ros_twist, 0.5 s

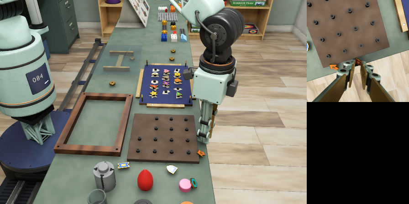R 983 -138 25, 0 0 -100, 7 100 0, 18. Base. Camera 1082 -745 589, -33 73 -60, 91 42 0

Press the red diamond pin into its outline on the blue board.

twist: {linear: {x: 0.000, y: 0.000, z: 0.047}, angular: {x: 0.00, y: 0.00, z: 0.00}}
gripper: {position: 0.013}
cmd_vel: {linear: {x: 0.000, y: 0.000}, angular: {z: 0.000}}
